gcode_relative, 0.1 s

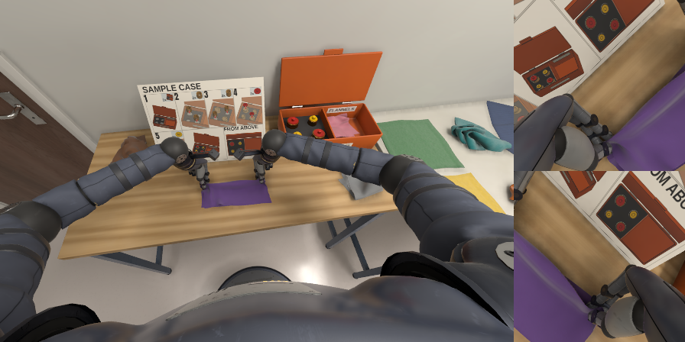R 482 -76 877, -41 0 -91, 90 17 -40, 0, tips 17 40 124, 25 50 126, 6 47 124, -10 43 56, -22 42 50. L 494 133 876, -40 0 -92, -90 18 40, 0, tips 17 -35 124, 25 -49 125, 6 -46 125, -10 -43 56, -22 -42 51. Base. Head -8 58. Camera 118 -10 1526, 52 -7 -85, -14 -99 0

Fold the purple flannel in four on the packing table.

T1 G91 G1 X1.4 Y0.2 Z-0.2
T1 M100 (thumb) -2.5 -22.0 9.5
T1 M100 (index) 3.5 16.6 5.5
T1 M100 (middle) 1.0 14.5 5.0
T1 M100 (ring) 0.4 -1.1 3.6
T1 M100 (little) -0.2 -1.0 2.3
T2 G91 G1 X1.0 Y0.0 Z-0.5
T2 M100 (thumb) -2.0 19.9 9.0
T2 M100 (index) 3.4 -16.2 5.1
T2 M100 (middle) 1.0 -16.6 5.5
T2 M100 (ring) 0.0 1.0 3.6
T2 M100 (little) 0.3 0.5 2.5
